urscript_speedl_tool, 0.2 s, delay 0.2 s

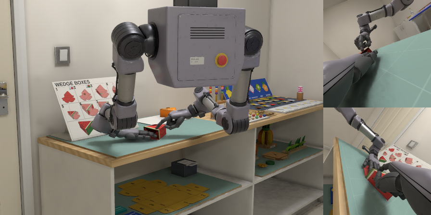R 40 461 2002, -40 92 1, -92 -40 -4, 0, tips 32 78 95, 27 114 120, 5 41 64, -11 37 59, -27 36 54. L -105 531 1952, 38 91 16, -84 41 -36, 29, tips 56 -104 74, 30 -143 97, 5 -153 102, -20 -144 98, -44 -122 85. Base. Camera 1297, 0 17 99, 100 0 0

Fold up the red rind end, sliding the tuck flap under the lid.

speedl(in_tool([0.026, 0.024, 0.020, -0.12, -0.23, 0.01]), a=5) # right
rq_move(255) # right
set_thumb([0.000, 0.000, 0.000]) # right
set_index([0.000, 0.000, 0.000]) # right
set_middle([0.000, 0.000, 0.000]) # right
set_ring([0.000, 0.000, 0.000]) # right
set_little([0.000, 0.000, 0.000]) # right
speedl(in_tool([0.002, 0.007, 0.003, 0.05, 0.01, 0.00]), a=5) # left
rq_move(176) # left
set_thumb([0.000, 0.000, 0.000]) # left
set_index([0.000, 0.000, 0.000]) # left
set_middle([0.000, 0.000, 0.000]) # left
set_ring([0.000, 0.000, 0.000]) # left
set_little([0.000, 0.000, 0.000]) # left
set_base([0.000, 0.000, 0.00])
